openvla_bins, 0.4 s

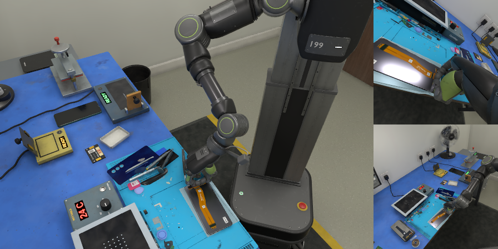R 39 176 883, 10 79 60, -98 18 -7, 0, tips 18 44 97, 22 57 96, 6 50 65, -12 46 59, -25 44 54. Camera 1502, -1 -73 -69

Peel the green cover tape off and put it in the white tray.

127 126 126 128 128 128 0 128 128 128 128 128 128 128 128 126 128 128 126 128 128 127
